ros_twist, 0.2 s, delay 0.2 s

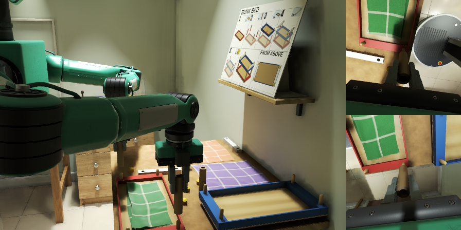R 525 -367 150, 0 -1 -100, 100 -1 0, 21. L 394 -54 149, 0 0 -100, -100 0 0, 21. Base. Camera 361 -998 518, 22 94 -26, 97 -23 0

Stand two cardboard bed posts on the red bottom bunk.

right_twist: {linear: {x: 0.002, y: -0.003, z: -0.029}, angular: {x: 0.00, y: 0.00, z: 0.00}}
right_gripper: {position: 0.000}
left_twist: {linear: {x: -0.004, y: -0.002, z: -0.036}, angular: {x: 0.00, y: 0.00, z: 0.00}}
left_gripper: {position: 0.000}
cmd_vel: {linear: {x: 0.000, y: 0.000}, angular: {z: 0.00}}
